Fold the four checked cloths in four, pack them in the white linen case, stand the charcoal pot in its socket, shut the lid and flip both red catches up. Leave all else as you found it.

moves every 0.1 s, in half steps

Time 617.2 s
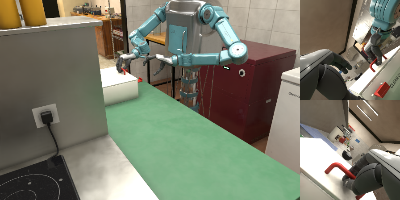C526 R450616598457586473426449455000t515545622i521552625m504547625e471583694 L497608580425567499567575501075t515498624i521408626m504408626e614581551

L475528517501502502500
Rt502508497i499489496m500496498 L475526517500504503500
Rt501503499i500492497m500498499 L474526515500504503500
Rt501499501i500494498m500499500 L474526513
L473526511501504502500
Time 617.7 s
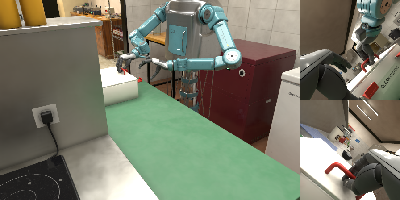C526 R450616598457586473426449455000t515545622i522552626m504548625e471583694 L491615584424565501565576499084t515503624i521404626m504404626e609590557

Rt501501500i499493498 L473528511
Rt501502499i499492497m501497498 L473530511
Rt501504499i499491496 L472528509
Ri499490496m500496498 L469526506e475522520
Rt501505498i498490496 L468524505e474518518
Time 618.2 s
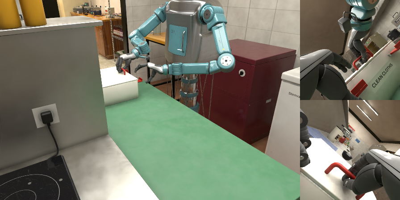C526 R450616598457586473426449455000t515546622i522552626m504548625e471583694 L484622587424565502564576498084t515503624i521404626m504404626e604598564

Rt501501500i498492498m500497499 L467516500500500500500e471512512
Rt501499500i499494498m501498499 L466508496e471508505
R498514501 L463502491e468504498
Rt501500500i499493497 L463500489e468500498
L475498491e480498498
